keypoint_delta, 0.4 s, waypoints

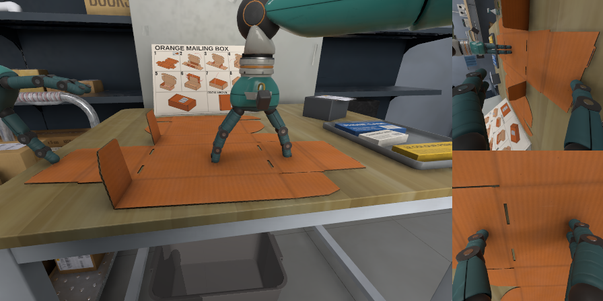R 52 160 390, -1 100 1, -99 0 -11, 126, tips 0 -75 145, 12 74 147, -12 74 147. L -295 94 370, 84 53 11, -53 85 -4, 126, tips 0 80 143, 12 -74 147, -12 -74 147. Base. Head -6 22. Camera 176, 0 37 93, 100 0 0

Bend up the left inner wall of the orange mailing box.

R499514499493499499510500499t500511504i500493502m500497500 L503496501509492500498496500t500487505 B500500500
